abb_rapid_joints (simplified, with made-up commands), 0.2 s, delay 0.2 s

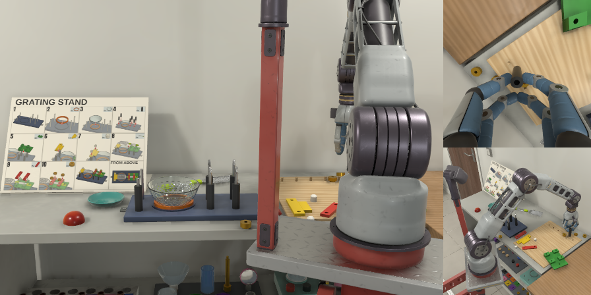R joints -14 41 87 0 51 -162, 884 149 943, 0 0 -100, -100 8 0, 14, tips 19 -15 146, 18 15 146, -18 6 143, -18 -6 143. Torso joints 428. Base. Camera -582 -46 1281, 90 38 -22, 39 -92 0
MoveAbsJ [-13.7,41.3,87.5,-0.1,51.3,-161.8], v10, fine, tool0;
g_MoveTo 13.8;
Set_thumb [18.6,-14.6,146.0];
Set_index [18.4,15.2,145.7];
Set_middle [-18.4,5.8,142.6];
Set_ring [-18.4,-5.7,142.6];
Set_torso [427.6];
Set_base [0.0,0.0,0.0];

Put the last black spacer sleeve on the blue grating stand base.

MoveAbsJ [-23.1,35.9,95.6,0.0,48.7,-152.5], v300, fine, tool0;
g_MoveTo 0.0;
Set_thumb [18.6,-2.8,141.5];
Set_index [18.4,-1.2,139.3];
Set_middle [-18.4,-1.0,139.7];
Set_ring [-18.4,1.0,139.7];
